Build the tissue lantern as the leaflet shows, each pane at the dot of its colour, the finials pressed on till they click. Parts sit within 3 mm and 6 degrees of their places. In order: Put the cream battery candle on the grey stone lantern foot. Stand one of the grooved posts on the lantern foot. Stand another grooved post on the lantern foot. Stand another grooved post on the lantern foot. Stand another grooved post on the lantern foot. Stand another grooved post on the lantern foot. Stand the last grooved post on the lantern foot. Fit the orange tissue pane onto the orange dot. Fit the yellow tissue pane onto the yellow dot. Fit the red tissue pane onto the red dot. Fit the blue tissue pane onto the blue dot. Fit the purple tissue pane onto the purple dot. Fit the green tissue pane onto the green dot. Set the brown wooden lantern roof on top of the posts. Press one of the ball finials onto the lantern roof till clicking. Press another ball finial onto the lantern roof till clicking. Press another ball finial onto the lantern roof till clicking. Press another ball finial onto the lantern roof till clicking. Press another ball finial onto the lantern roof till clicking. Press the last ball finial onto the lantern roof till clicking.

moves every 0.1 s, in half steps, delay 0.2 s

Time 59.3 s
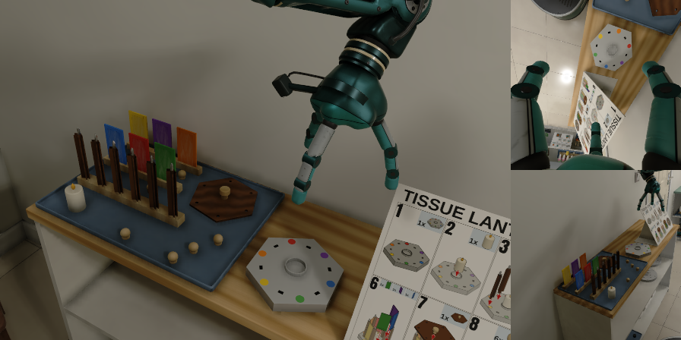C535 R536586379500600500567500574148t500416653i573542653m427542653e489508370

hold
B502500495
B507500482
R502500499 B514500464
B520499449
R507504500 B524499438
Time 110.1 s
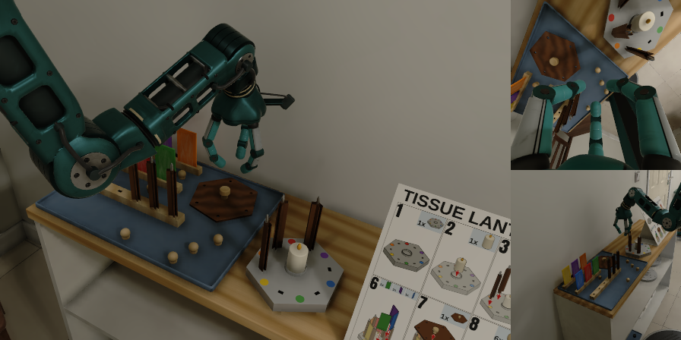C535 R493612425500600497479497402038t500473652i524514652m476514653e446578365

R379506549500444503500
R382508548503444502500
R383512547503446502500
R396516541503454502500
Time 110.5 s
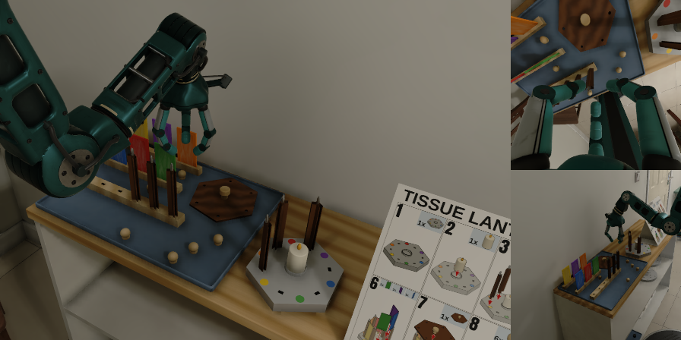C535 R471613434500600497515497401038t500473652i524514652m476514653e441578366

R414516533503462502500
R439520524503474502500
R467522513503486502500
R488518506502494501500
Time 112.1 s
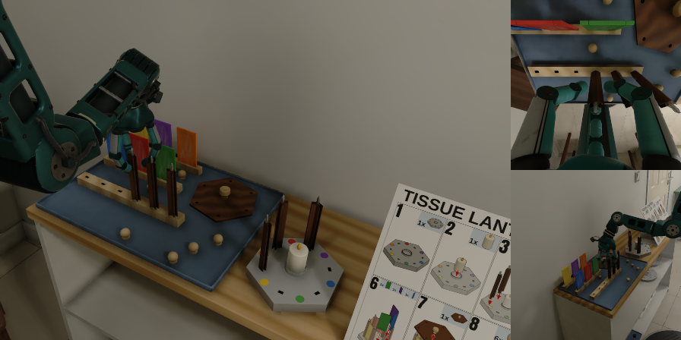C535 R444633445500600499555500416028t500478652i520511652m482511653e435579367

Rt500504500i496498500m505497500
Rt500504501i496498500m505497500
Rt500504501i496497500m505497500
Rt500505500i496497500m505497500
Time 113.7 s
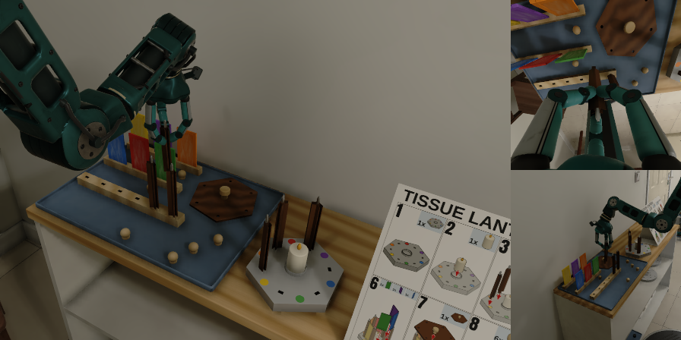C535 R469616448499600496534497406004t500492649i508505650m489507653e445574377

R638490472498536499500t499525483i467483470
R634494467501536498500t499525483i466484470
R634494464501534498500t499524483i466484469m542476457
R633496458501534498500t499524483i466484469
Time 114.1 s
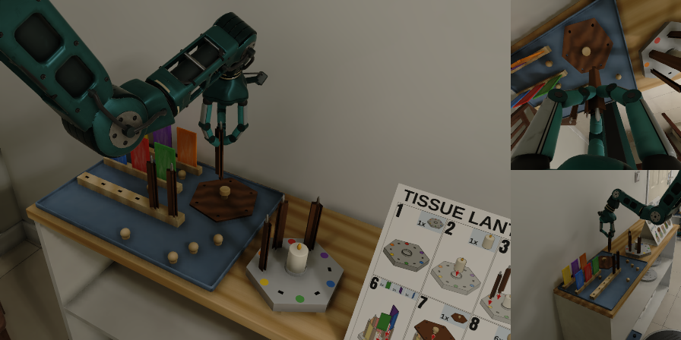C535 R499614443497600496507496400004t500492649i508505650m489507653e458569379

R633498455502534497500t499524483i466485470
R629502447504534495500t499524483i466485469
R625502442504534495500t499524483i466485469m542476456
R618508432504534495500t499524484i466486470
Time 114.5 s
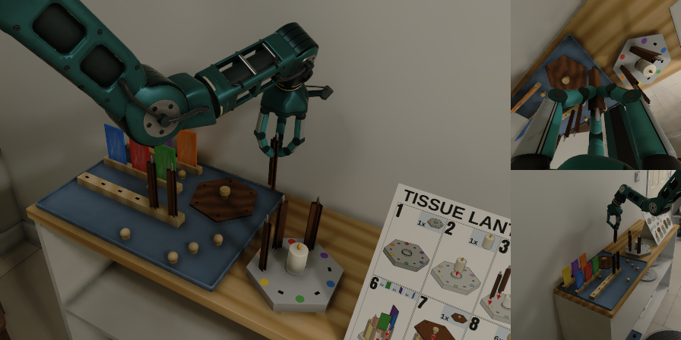C535 R527614433497600498481498402004t500492649i508505650m489507653e472563378

R608514422504532495500t499524484i466486470
R580526405501526498500t499524484i466486470
R552534396500520503500t498524484i466486470m542476455
R519544403498512506500t498523484i466486470
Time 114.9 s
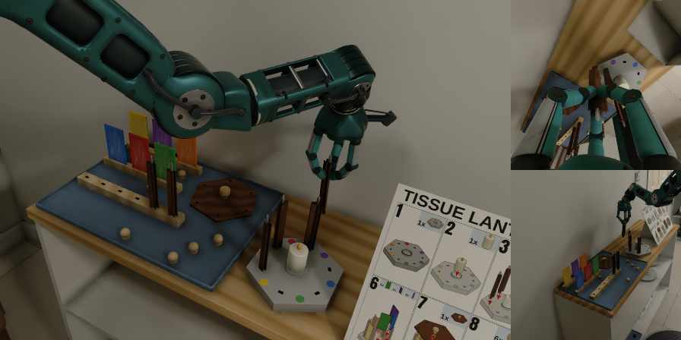C535 R550617416498600501459500409004t500492649i508505650m489506653e484557372

R497550422497506508500t498523484i466487471
R489546451498502506500t498523485i466487471
R493536480t498523485i466487471m543476454
R496520495t498523485i466487471
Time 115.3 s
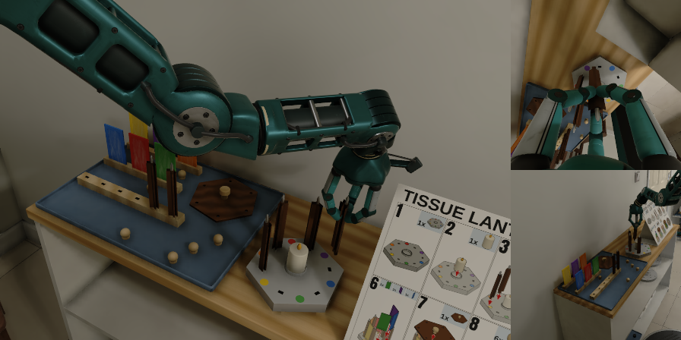C535 R552626399494600500453497412004t500491649i508505650m489506653e485558365

Rt498523485i466487471
Rt498523485i466488472
Rt498523485i466488472m543476453
Rt498522485i466488472
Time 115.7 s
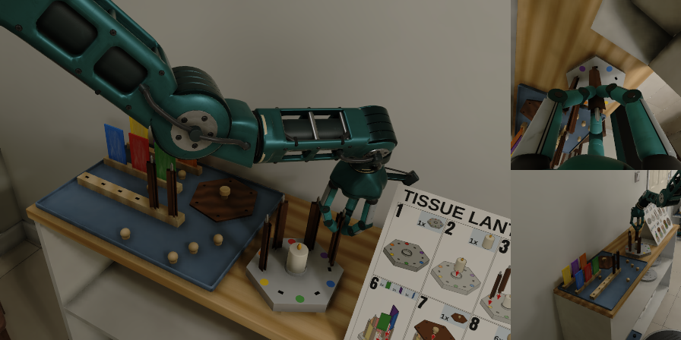C535 R551629398493600500454497411004t500491650i508505650m489506653e485558364

Rt498522485i466488472
Rt498522485i466489472
Rt498522485i466489472m543476452
Rt498522486i466489472
Rt498522486i466489473
R500500500499500502500t498521486i466489473
R502502501493500502500t498521486i466490473
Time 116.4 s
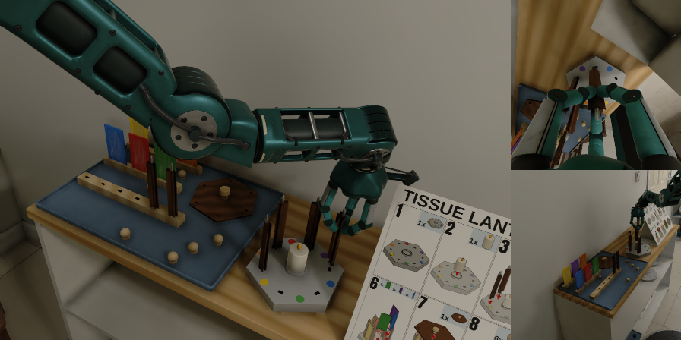C535 R551629398493600500454497411004t500491650i508505650m489506653e485558364

R502504504489500504500t498521486i466490473m543475451
R500506503t498521486i466490473
R500506503t498521487i466490474
R500508500t497521487i466491474
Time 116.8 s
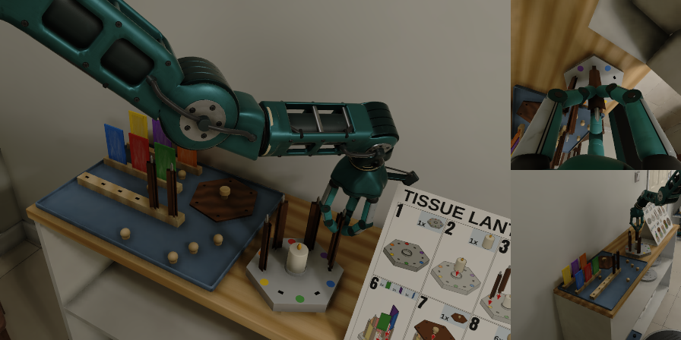C535 R551630398491599495454491412004t500491650i508505650m489506653e487556365

R500510500t497521487i466491474
R498512499t497520487i466491474m543475450
R500510500t497520487i466491474
R500510500t497520488i466492475
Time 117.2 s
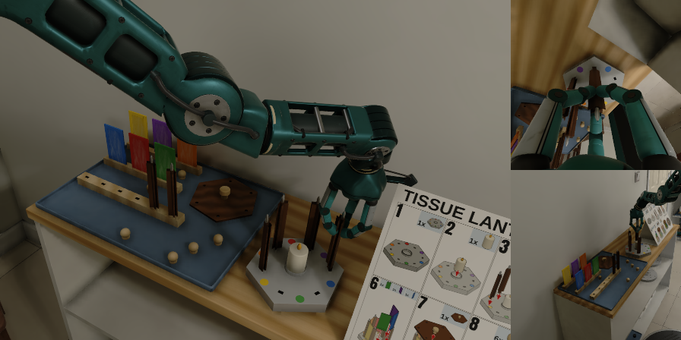C535 R551632398491599495454491412004t500491650i508505650m489506653e488554366

R500512500t497520488i466492475
R500512500t497520488i466492475
R500512500t497520488i466492475m543475449
R500508500t497520488i466492475
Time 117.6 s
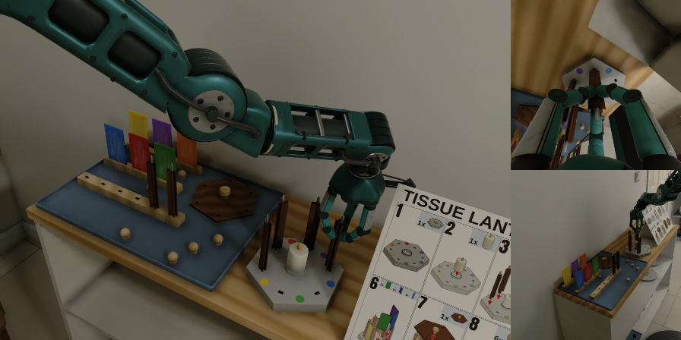C535 R551635398491599495454491412004t500491650i508505650m489506653e490553367

Rt497520488i466493475
Rt497519488i466493476
R500504500499500502500t497519488i467493476
Rt497519488i467493476
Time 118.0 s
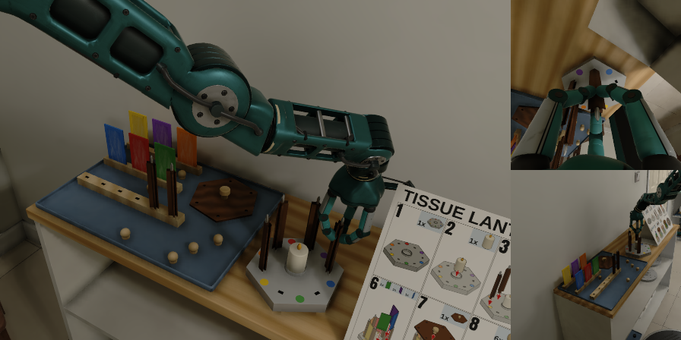C535 R551635398491599495454491412004t500491650i508505650m489506653e490552367

Rt497519488i467494476m544475448
Rt498518489i468492477m543476454
Rt499509495i485495491m525486481
R497502500t500499500i499500500m501500500
Ri501500500m499500500
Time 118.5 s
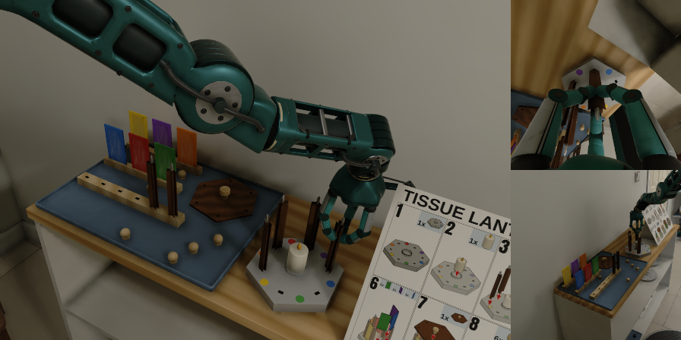C535 R552635398490599495454491412004t500491650i508505650m489506653e491551367

R498502499t500498500i501501500m499500500
Rt500498500i502501500m500500499
Rt500497500i503502500m499501499
R500494500t500488501i510506501m492505499
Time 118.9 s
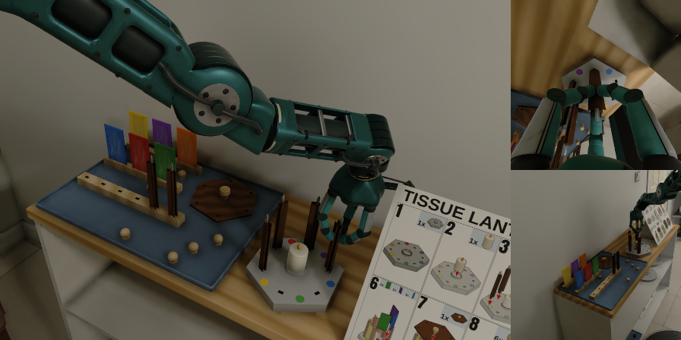C535 R551635398490599495454491412010t500488650i510506650m486508654e491552367

R500482500t500486501i513507501m488507498
R502462501t500489501i510506501m492505499
R500438500t500495501i505503501m496502500
R492430501498498499500i502501501
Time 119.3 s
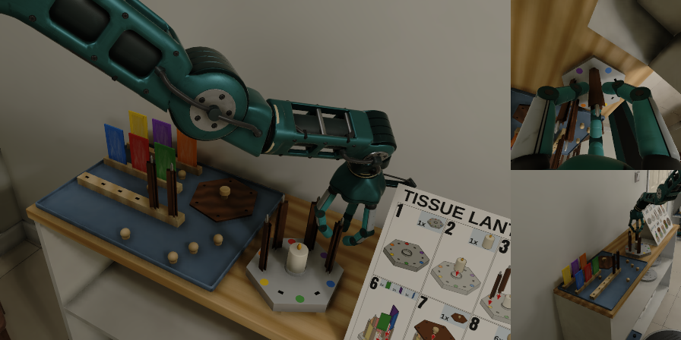C535 R551633398490599495454491412030t500477651i519511651m479512652e489553366

R479438504498496496500t500498501i502501501
R459448511499492494500
R436452521502486494500
R412462533504476495500
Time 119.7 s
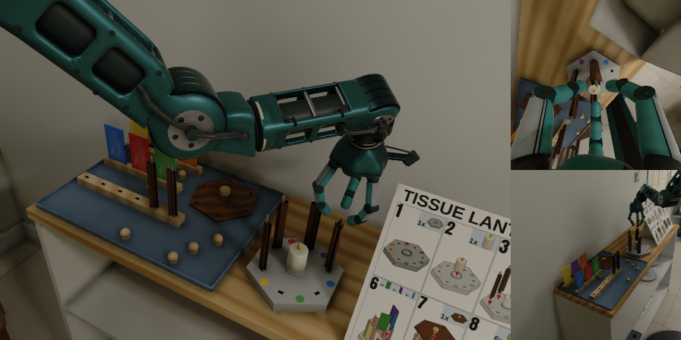C535 R549619399493600494455492411037t500473652i523513652m477514652e483559365

R392474543504468498500
R383486551503462500500
R380494554504458501500
R380500554503456502500
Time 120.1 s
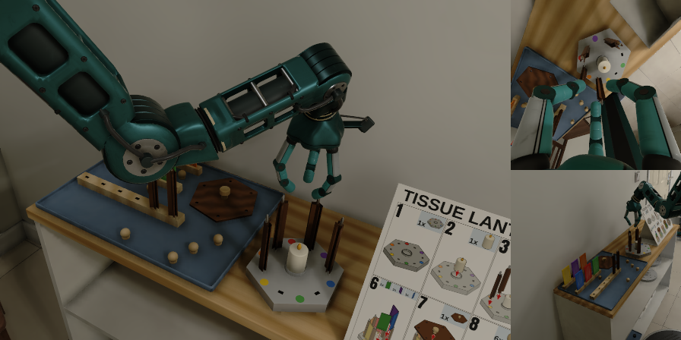C535 R526611408499600496477496403038t500473653i524514652m477513652e465571365

R381504553502454501500
R383506554502452501500
R380508554502452504500
R383512551503452502500
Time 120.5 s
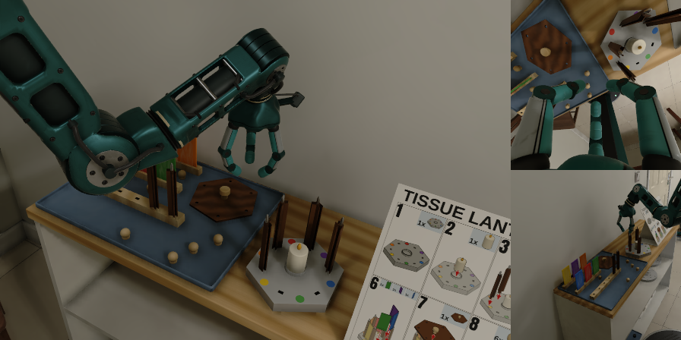C535 R503611418500600497506497400038t500473653i524514652m477513652e455575365

R385514548502452501500
R397516542502458501500
R412518536503464502500
R439522524503474502500
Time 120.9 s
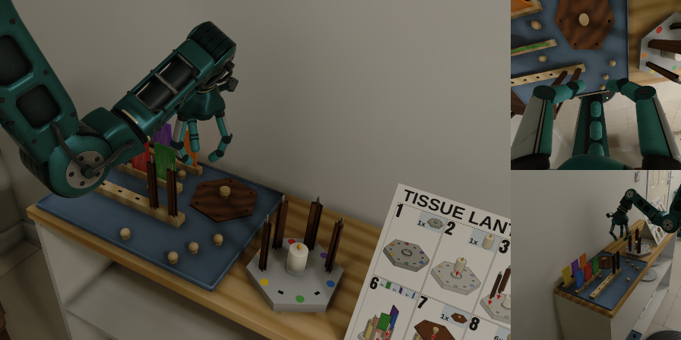C535 R478614428501600498540498408038t500473653i524514652m477513652e446578366

R467524513502486501500
R488520506
hold
R500502500502500501500
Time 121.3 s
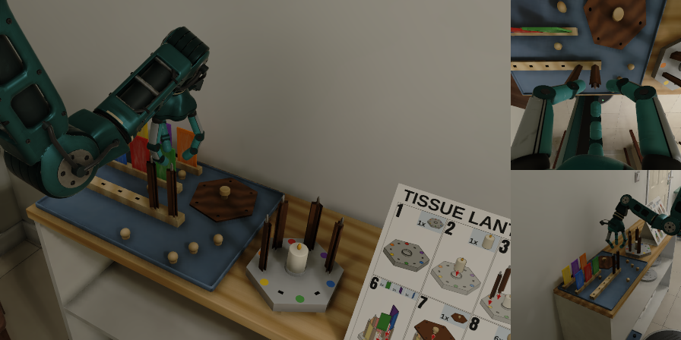C535 R467618433500600499554499416038t500473653i524514652m477513652e441578366

hold
hold
R501522498
R501546498t500503500i498499500m502499500
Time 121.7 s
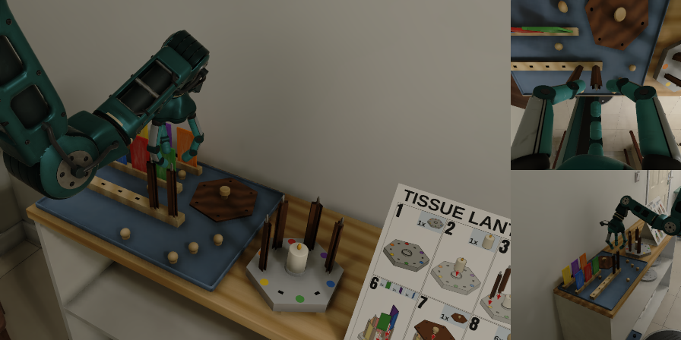C535 R467619433500600500554500416038t500473653i524514652m477513652e441578365

R500558497500498500500t500505500i496497500m504498500
R501558498t500505500
R500544500t500505500i496497500m504498500
R500528500t500505500i495497500m504498500
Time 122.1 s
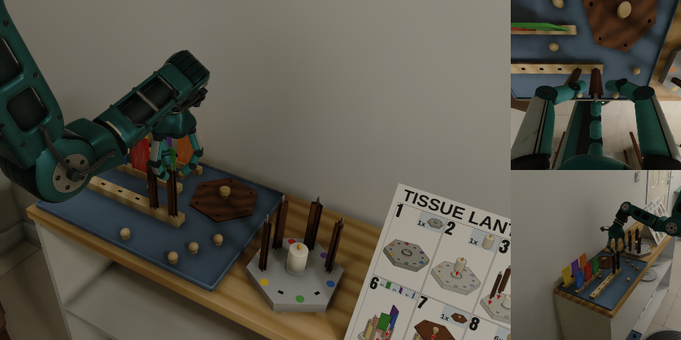C535 R467630433500600500555500417031t500477653i521512653m479512652e440579364

R500512500t500505500m504498500
Rt500505500i495497500m504497500
Rt500505500i495497500m504497500
Rt500505500i495497500m504497500
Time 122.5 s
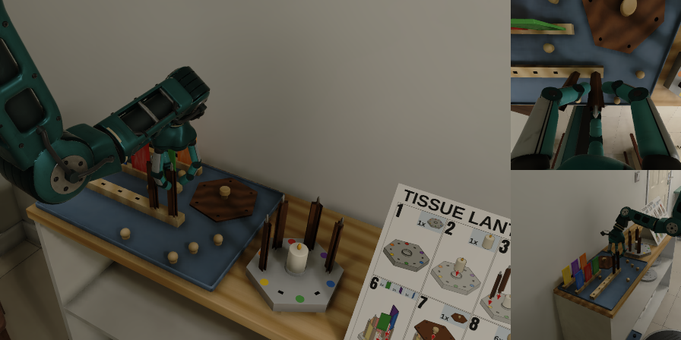C535 R467634433500600500555500417021t500482653i516510653m483510653e440579363

Rt500505500i495497500m505497500
Rt500505500i495497500m505497500
Rt500501500i495497500m501500500
Rt500507496i491495494m510494494
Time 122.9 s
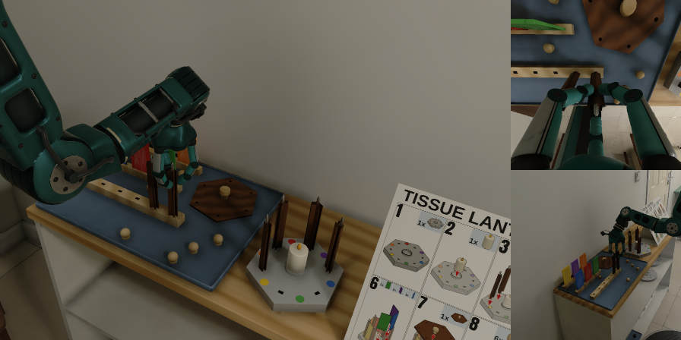C535 R467634433500600500555500417010t500488653i511506653m487507653e440579363

R500498500t500520488i475486481m526485481
R500480500t500530478i465480465m538478465
R503456500501498498500t500531476i463479462m540477460
R521436499500486490500t500529478i465480465
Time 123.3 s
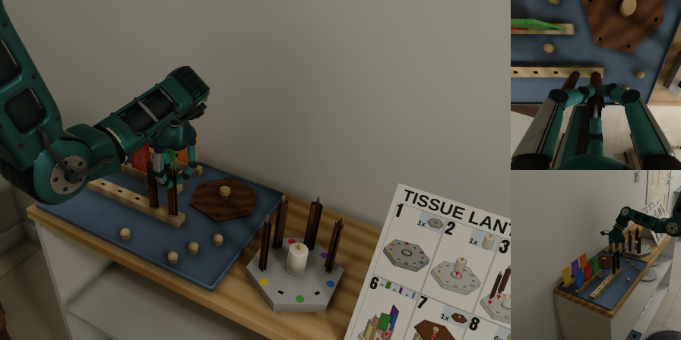C535 R467633433500600500555500417005t500491651i508505652m488507652e440579363

R544428496500468480500m539477462
R567436488500446464500
R583452481498430450500t500528480i465481466
R587464476497424442500
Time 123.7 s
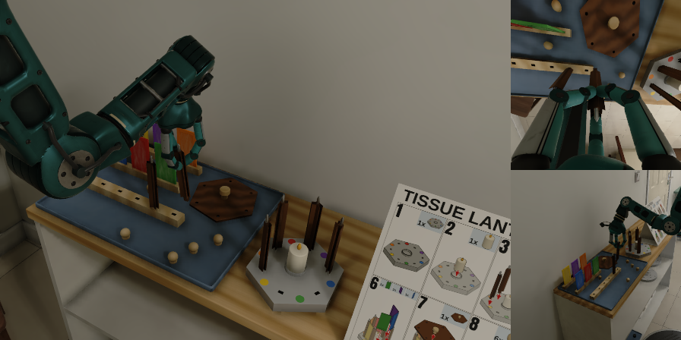C535 R476618431515599503572491431003t500492650i507504651m488507652e443578366

R583474471493424440500
R578480464491426440500
R575484462487426442500i465481466m540477461
R572486459479426446500i465482466
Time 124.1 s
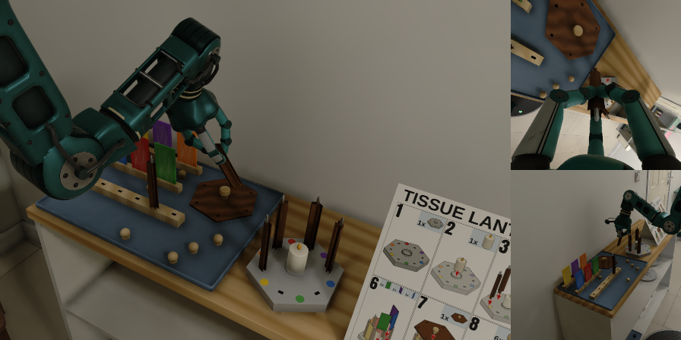C535 R493612427547587516587458473003t500492650i507504651m488507652e443578365

R568484457475428451500t499527480i465482466
R564484453472430458500t499527480i465482466
R559482449468432463500t499527480i465482467
R554482446465432470500t499527480i465482467
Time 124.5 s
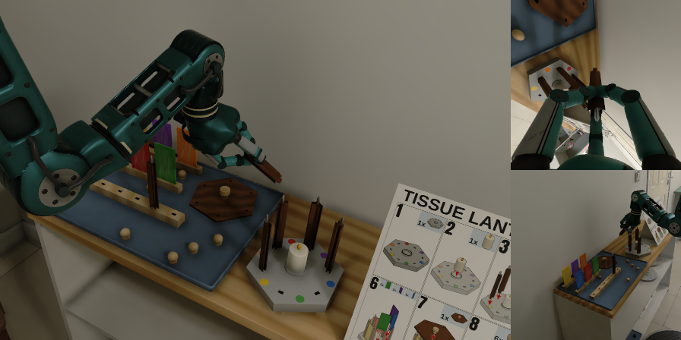C535 R509608418563569536565428525003t500492650i507504650m488507652e441580359

R548482441461432478500t499527480i465482466
R542486436457432484500t499527480i465482466m540477460
R536496434455432490500t499527480i465483466
R527512432449432501500t499527480i465483467
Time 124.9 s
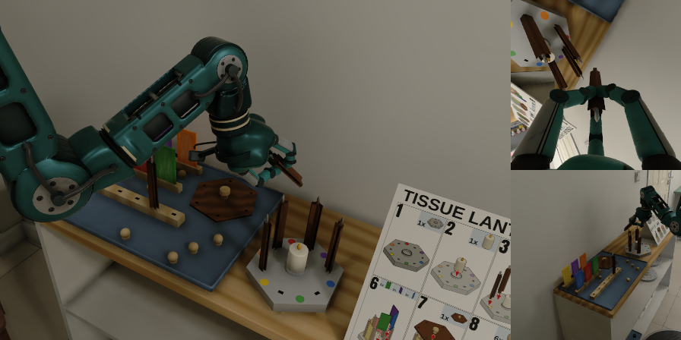C535 R520604404551570550521434572003t500492650i507504650m488507652e444579356

R518530433442430513500t499527480i465483467
R513554440437430520500t499527481i465483467
R510572447437434522500t499527481i464483467
R507580458444440517500t499527481i464483467
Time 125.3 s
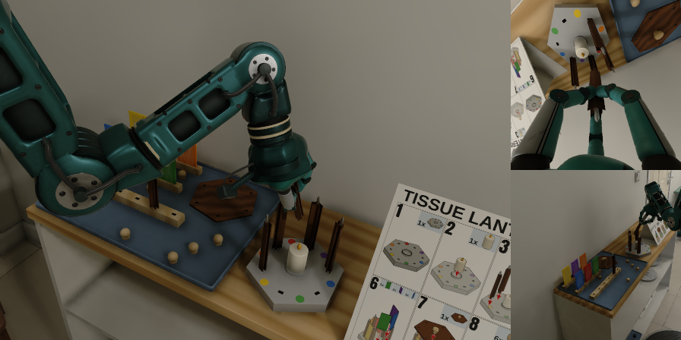C535 R524611390521591536479468593003t500492650i507504650m488507652e453577358

R505576471454450510500t499527480i465484467
R501560486471468505500t499527480i465484467m540477459
R499542494486486502500t499527481i465484467
R500522500496496499500t499527481i465484468
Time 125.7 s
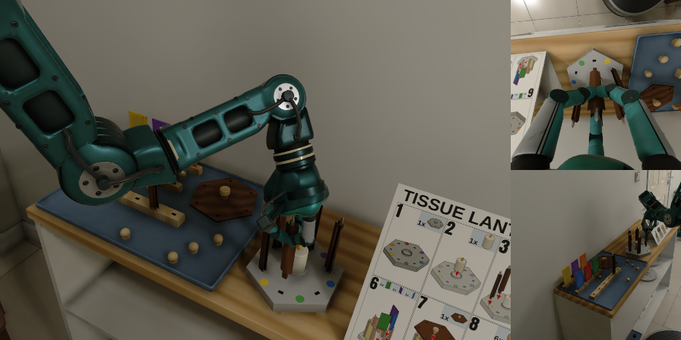C535 R525626382503600508449495586003t500492650i507504650m488507652e456576361

Rt499527481i465484468
Rt498526481i465484468
Rt498526481i465484468
Rt498526481i465484468m540476458
Rt498526481i465484468
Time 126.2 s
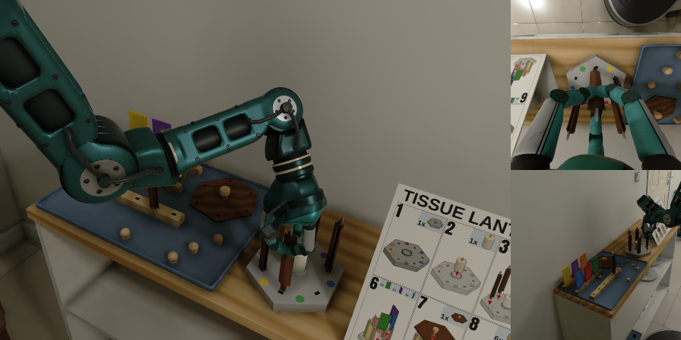C535 R525629382503600506447497585003t500492650i507504650m488507652e456576362

Rt498526481i465485468
Rt498526481i465485468
Rt498526482i465485469
Rt498526482i465485469
R498500499t498526482i465485469
R498502499502498501500t498526482i465485469
R500504497503498502500t498526482i465485469m541476457
R500506497502500504500t498526482i465485469
R498508499t498526482i465486469
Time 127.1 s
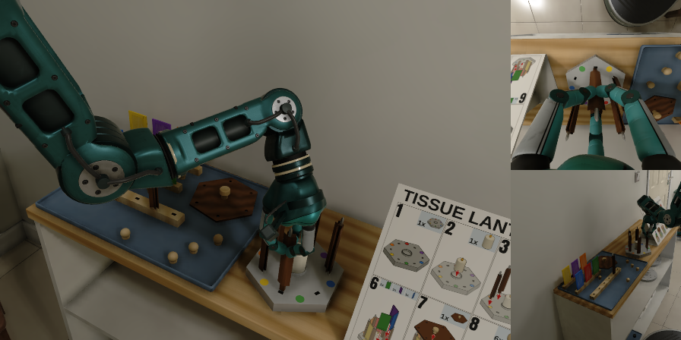C535 R525630381502600507446495584003t500492650i507504651m488507652e456576361

R500510500t498526482i465486469
R500510500t498526482i465486470
R500510500t498526482i465486470
R500512500t498525482i465486470
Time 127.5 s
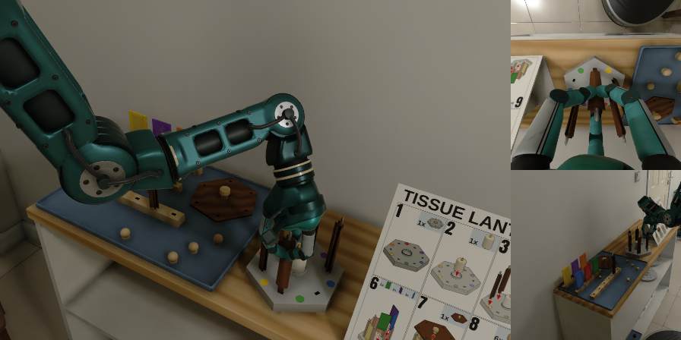C535 R525632381501600507447494584003t500492650i507504651m488507652e456576361

R500512500t498525482i465486470
R500510500t498525482i465486470m541476456
R500510500t498525482i465486470
R500512500t498525482i465486470
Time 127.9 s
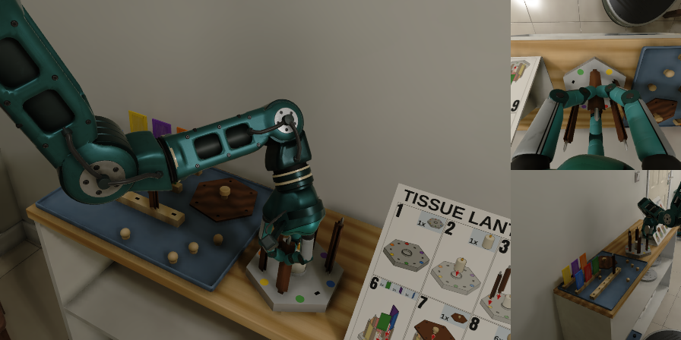C535 R525634381501600507447494584003t500492650i507504651m488507652e456576361

R500508500t498525483i465487471
R500504500t498525483i465487471
Rt498525483i465487471
Rt498525483i465487471
Rt498524484i467486472m540477460
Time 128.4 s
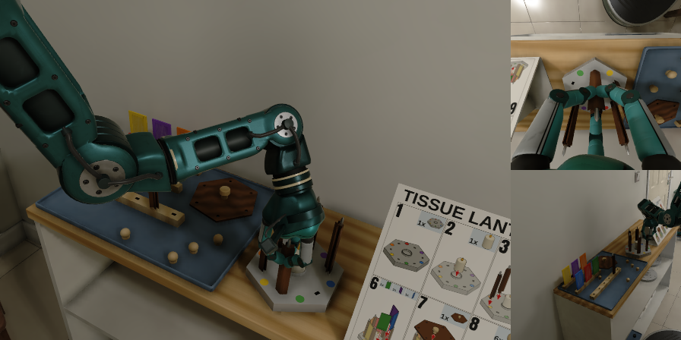C535 R525635381501600507447494584003t500492650i507504651m488507652e456576361

Rt499512493i482493489m523487484
R500502500t500499500i499500500m501500500
Ri501500500m499500500
R500502500t500499500i501501500m499501500
Rt500499499i501501499m499500499
Rt500497499i502501499m499501499
R500486500t500488501i510506500m493504499
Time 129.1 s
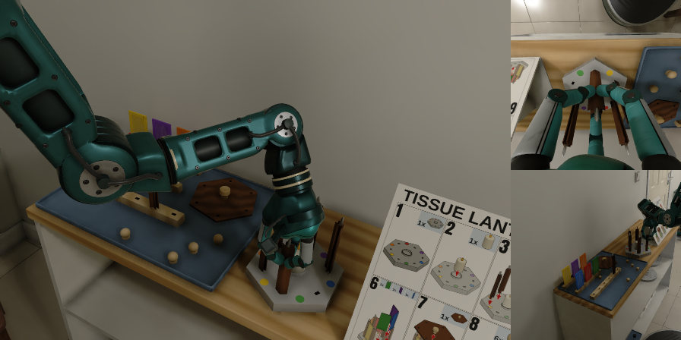C535 R525635381501600507447494584008t500490651i509505651m485508653e456576361

R500462500t500484501i514508501m489506499
R497438500502504497500t500488502i511507502m492505500
R493422500505510496500t500497501i504502501m499501500
R476432502510526493500t500498501i503502501m499500501
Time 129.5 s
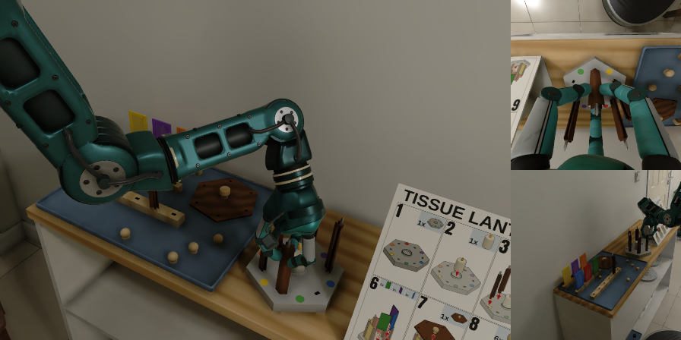C535 R525632381501600507447494584025t500480651i516509651m480511652e456576361

R455460506521546486500
R432494516532562482500t500497500
R415518528543572480500
R412530533547574485500
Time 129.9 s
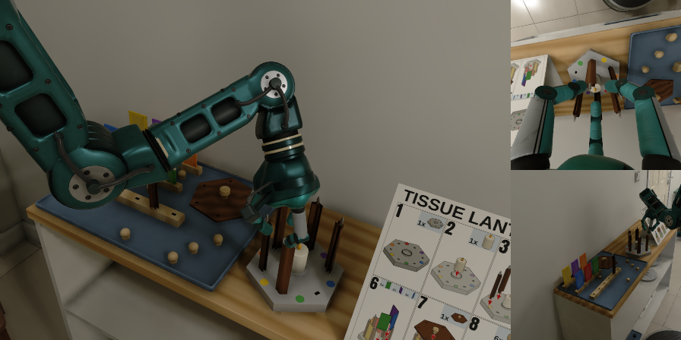C535 R520619382510598515463490593036t500474652i522513652m477513652e452577359

R414534537548574494500
R423532542549574502500
R429526546547576511500
R434518550543576520500
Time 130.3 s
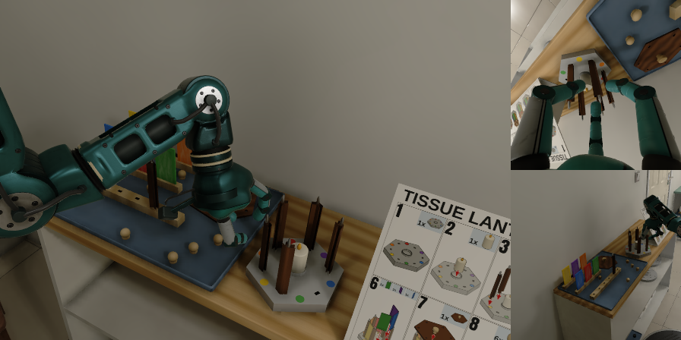C535 R500624391538586535519456588038t500472652i523513652m476514653e429581347

R434512553539576528500
R436504557536576532500
R439494559529576538500
R443486565520576543500
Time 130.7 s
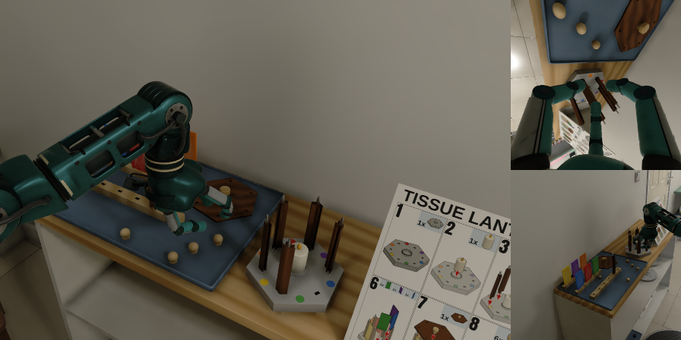C535 R486627401546581535567442546038t500472652i523513652m476514653e425581343

R446480570513574545500
R447476573507576546500
R447470575505578546500
R446468580503580545500
